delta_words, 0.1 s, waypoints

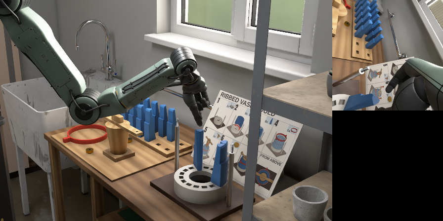R 117 555 1397, 30 95 -8, 9 5 99, 22, tips 19 28 148, 20 84 150, 8 53 89, -13 48 80. Camera 814, 0 35 94, 100 0 0

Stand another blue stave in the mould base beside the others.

R down 2 ccw 5 tipright 1 open 1t500500500i500500500m500500499r500500500
